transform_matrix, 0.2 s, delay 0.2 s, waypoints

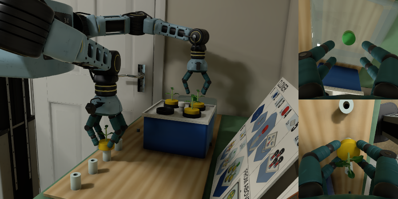R 320 -135 931, 0 0 -100, -99 17 0, 27, tips 19 -21 130, 19 22 131, -19 22 131, -19 -21 131. L 566 309 1006, 0 0 -100, 100 9 0, 49, tips 18 32 131, 19 -33 131, -19 -33 131, -19 33 131. Base. Camera 554 -832 1219, -16 96 -22, 99 17 3
right matrix: -0.171 -0.985 0.001 0.320 -0.985 0.171 0.003 -0.135 -0.003 0.000 -1.000 0.931; gripper: 0.027; thumb: 0.019 -0.021 0.130; index: 0.019 0.022 0.131; middle: -0.019 0.022 0.131; ring: -0.019 -0.021 0.131
left matrix: -0.088 0.996 0.003 0.566 0.996 0.088 -0.005 0.309 -0.005 0.002 -1.000 1.006; gripper: 0.049; thumb: 0.018 0.032 0.131; index: 0.019 -0.033 0.131; middle: -0.019 -0.033 0.131; ring: -0.019 0.033 0.131
base: 0.000 0.000 0.000

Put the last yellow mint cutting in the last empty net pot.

right matrix: -0.172 -0.985 0.004 0.346 -0.985 0.172 0.004 -0.111 -0.004 -0.003 -1.000 1.001; gripper: 0.011; thumb: 0.019 -0.013 0.128; index: 0.019 0.010 0.127; middle: -0.019 0.009 0.127; ring: -0.019 -0.008 0.127
left matrix: -0.088 0.996 0.003 0.566 0.996 0.088 -0.004 0.309 -0.005 0.003 -1.000 1.006; gripper: 0.050; middle: -0.019 -0.032 0.131
base: 0.001 0.000 -0.001
